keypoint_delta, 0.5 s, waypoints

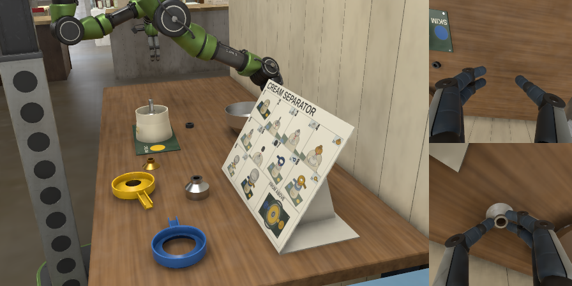R 192 519 1232, -6 100 4, -80 -7 59, 18, tips 0 -19 144, 12 17 146, -12 17 145. L -273 313 1739, 0 100 0, -26 0 97, 50, tips 0 34 145, 12 -32 147, -12 -32 147. Base. Camera 545, -1 39 92, 100 4 0

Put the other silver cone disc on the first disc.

R480440500486499510514501490t500506499i500494499m500496499 L500500500498500504501500495t500500500i500499500m500499500 B500500500
